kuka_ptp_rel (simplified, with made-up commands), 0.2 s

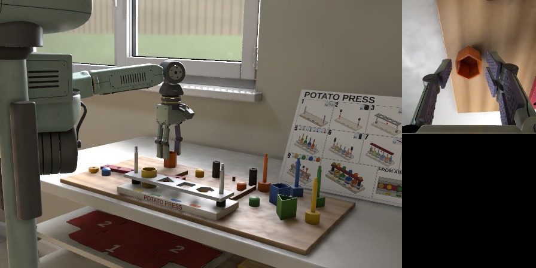R joints -63 100 83 87 81 97 63, 754 183 862, 0 0 -100, -100 -3 0, 53. Torso joints 573. Base. Camera -202 -748 1184, 75 63 -19, 65 -76 3

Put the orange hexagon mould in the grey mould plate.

PTP_REL {A1 0.04, A2 -0.02, A3 0.03, A4 0.09, A5 -0.01, A6 -0.02, A7 -0.14}
GRIP(31.2)
